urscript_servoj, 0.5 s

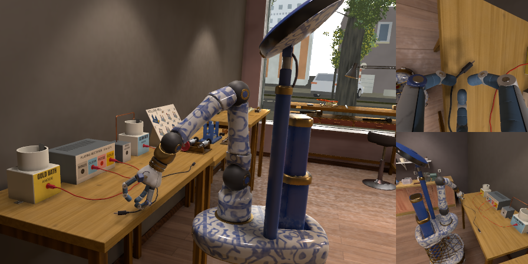R joints -46 -2 -11 130 -26 26 102, 435 200 898, 50 12 -86, 62 -74 26, 24, tips 0 -20 132, 17 10 133, -17 10 132. Torso joints 383. Base. Camera 207 1230 1374, 1 -98 -20, -100 -2 4
servoj([-0.7959, -0.0383, -0.1934, 2.2605, -0.4602, 0.4523, 1.7830])
rq_move(212)
set_thumb([0.000, -0.020, 0.132])
set_index([0.017, 0.010, 0.133])
set_middle([-0.017, 0.010, 0.132])
set_torso([0.383])
set_base([0.000, 0.000, 0.0000])

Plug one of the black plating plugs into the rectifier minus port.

servoj([-0.7750, 0.0860, -0.2196, 2.2502, -0.4193, 0.3184, 1.7025])
set_base([0.000, 0.000, -0.0004])
